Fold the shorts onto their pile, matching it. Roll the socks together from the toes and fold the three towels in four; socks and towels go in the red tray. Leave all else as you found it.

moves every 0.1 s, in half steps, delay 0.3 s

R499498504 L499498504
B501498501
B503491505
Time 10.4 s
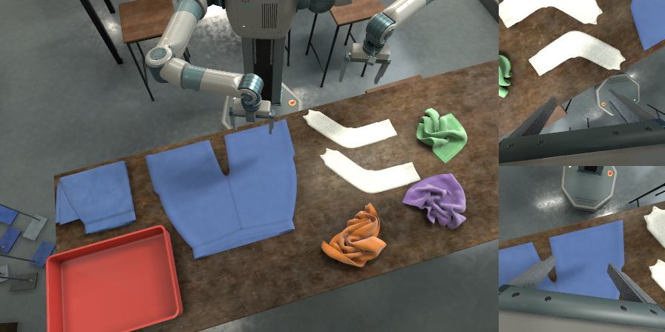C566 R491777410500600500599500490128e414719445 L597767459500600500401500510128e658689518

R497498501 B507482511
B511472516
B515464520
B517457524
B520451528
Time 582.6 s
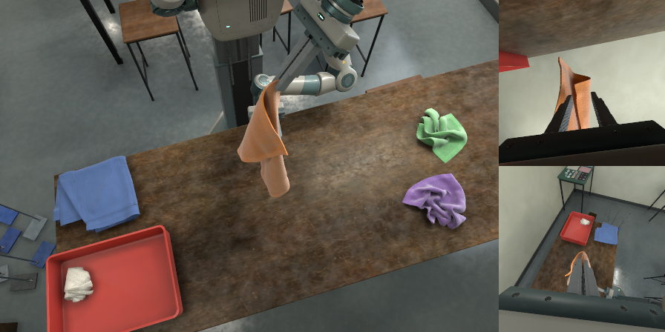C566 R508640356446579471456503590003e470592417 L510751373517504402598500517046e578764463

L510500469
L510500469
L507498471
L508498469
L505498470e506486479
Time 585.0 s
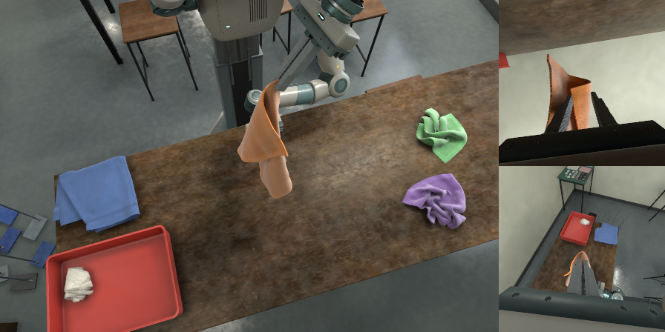C566 R508640356446579471456503590003e470592417 L513752360528503404596500528038e572762456

L505496504
L505496504
L504496506
hold
hold
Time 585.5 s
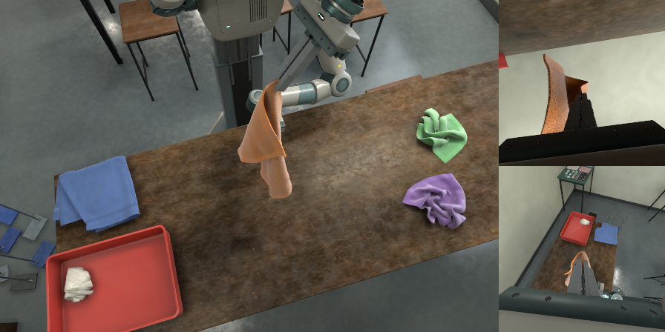C566 R508640356446579471456503590003e470592417 L515751359528503404596500528003e573762456

hold
hold
hold
hold
hold
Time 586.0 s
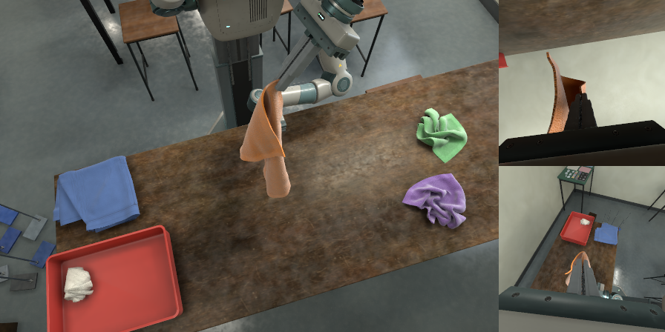C566 R508640356446579471456503590003e470592417 L515751360528503404596500528003e574762457

hold
hold
hold
hold
hold
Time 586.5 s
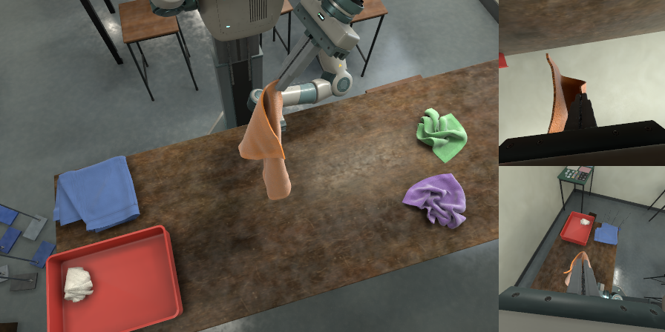C566 R508640356446579471456503590003e470592417 L515751360528503404596500528003e574762457

hold
hold
hold
hold
hold
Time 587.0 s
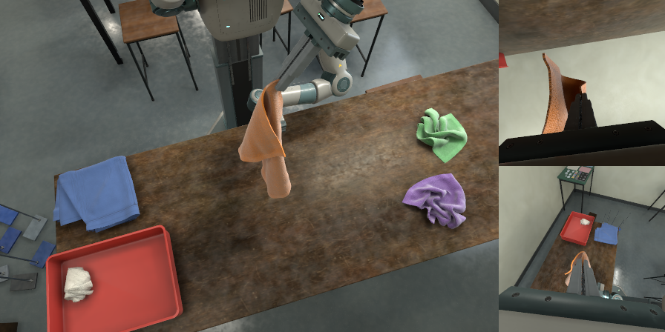C566 R508640356446579471456503590003e470592417 L515751360528503404596500528003e574762457

hold
hold
hold
hold
hold
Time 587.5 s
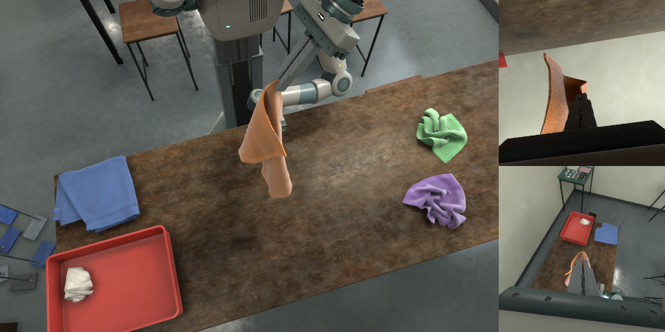C566 R508640356446579471456503590003e470592417 L515751360528503404596500528003e574762457

hold
hold
hold
hold
hold
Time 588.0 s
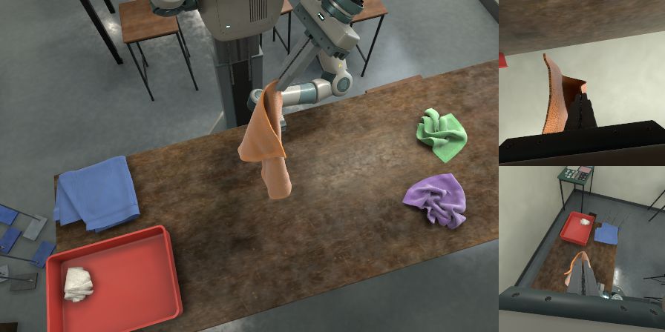C566 R508640356446579471456503590003e470592417 L515751360528503404596500528003e574762457

hold
hold
hold
hold
hold
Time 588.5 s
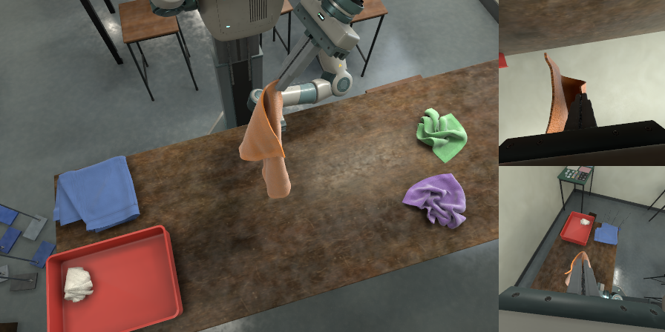C566 R508640356446579471456503590003e470592417 L515751360528503404596500528003e574762457

hold
hold
hold
hold
hold
hold
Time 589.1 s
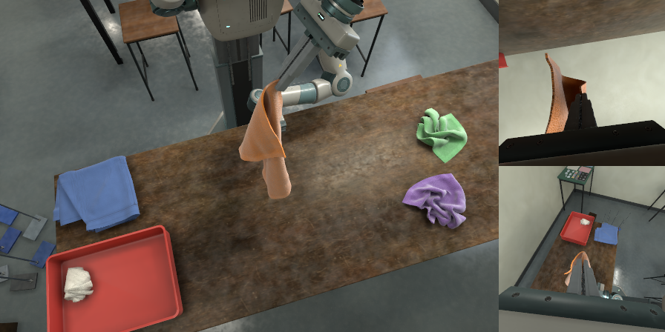C566 R508640356446579471456503590003e470592417 L515751360528503404596500528003e574762457

hold
hold
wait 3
R489504502498502493500 L508492514503510499500
R480510501499502485500 L518486524504522500500
R475512503502502479500 L528482534506532500500
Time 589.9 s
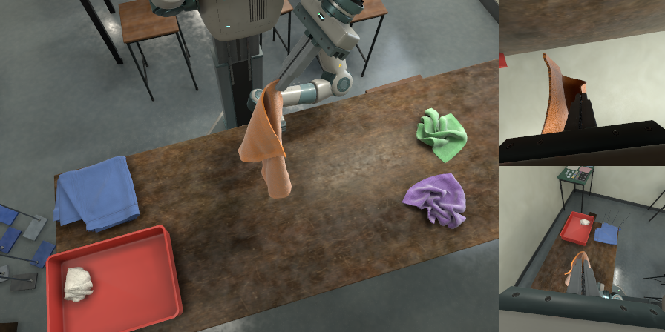C566 R508640356446579471456503590003e470592417 L515751360528503404596500528003e574762457

R474514505503502480500 L528482539506534500500
R475514503503502480500 L528482539506534500500
R474514501502504479500 L528482539506534500500
R474514501502504479500 L527480536507534498500
R473514503502502479500 L526482538507534498500
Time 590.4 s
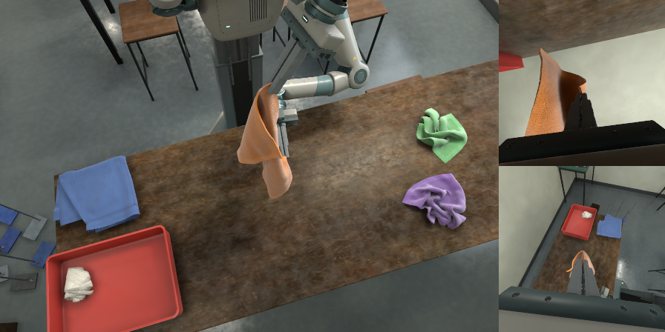C566 R505643356455585472458507590003e461589415 L520748366509507401600499509003e590757461

R475514503502502479500 L525480540506534500500
R473516503502502479500 L529480541506534500500e602410546
R468526505503500475500 L536480540505532498500e603400550
R462538505503498469500 L547480540505532498500e598392562
R455546504505496465500 L552480537506532496500e590390571
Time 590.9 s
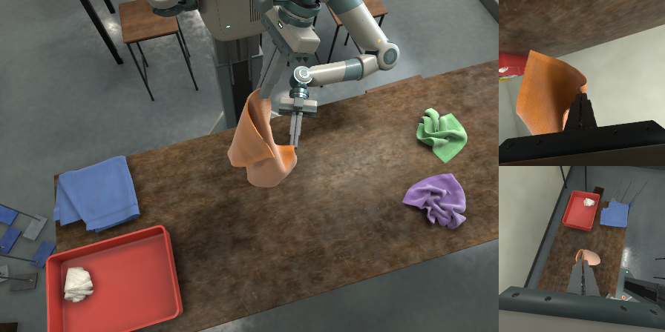C566 R500646356468591474461512591003e446586413 L527745374483512402599500483003e614743471

R454548504505494464500 L552478537506532496500
R453548505507494464500 L552478537506532496500
R455548504505494464500 L556478539508532497500
R457548505505496464500 L558478539507532498500
R457548505505494465500 L558478539505532498500
